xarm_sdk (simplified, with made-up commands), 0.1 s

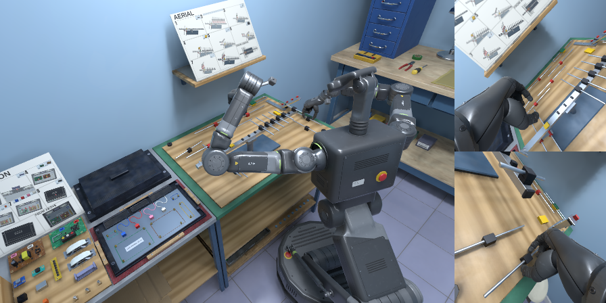R 569 -124 837, 0 0 -100, 63 78 0, 20, tips 15 22 124, 15 71 125, 7 44 74, -10 41 65, -21 39 59. L 360 360 1122, 10 0 -99, -99 -10 -10, 15, tips 15 -26 124, 16 -68 125, 6 -44 74, -10 -40 66, -22 -40 60. Base. Camera -572 654 1739, 73 -17 -66, -28 -96 -6
right.set_servo_cartesian([568.6, -124.3, 837.2, 179.7, 0.0, 141.2])
right.set_gripper_position(177)
right.move_thumb(15.3, 22.4, 124.5)
right.move_index(15.4, 71.0, 125.5)
right.move_middle(6.6, 43.8, 74.5)
right.move_ring(-9.7, 40.7, 65.5)
right.move_little(-21.4, 39.2, 59.4)
left.set_servo_cartesian([360.2, 360.0, 1122.4, -174.0, -0.3, -84.4])
left.set_gripper_position(132)
left.move_thumb(15.0, -25.8, 124.3)
left.move_index(15.6, -67.9, 125.3)
left.move_middle(6.1, -43.5, 74.2)
left.move_ring(-9.8, -40.3, 65.9)
left.move_little(-21.6, -39.5, 59.7)
base.move(0.0, 0.0, 0.0)

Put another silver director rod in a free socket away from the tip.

right.set_servo_cartesian([569.3, -124.5, 833.0, 179.7, 0.0, 141.2])
right.set_gripper_position(117)
right.move_thumb(15.3, 27.5, 124.5)
right.move_index(15.4, 66.0, 125.5)
right.move_middle(6.5, 43.0, 74.0)
right.move_ring(-9.7, 40.7, 65.3)
right.move_little(-21.2, 39.2, 59.7)
left.set_servo_cartesian([360.2, 360.0, 1122.2, -174.0, -0.4, -84.4])
left.set_gripper_position(131)
left.move_thumb(15.1, -25.6, 124.3)
left.move_index(15.5, -68.1, 125.3)
left.move_middle(6.1, -43.4, 73.9)
left.move_ring(-9.9, -40.4, 65.2)
left.move_little(-21.4, -39.5, 59.7)
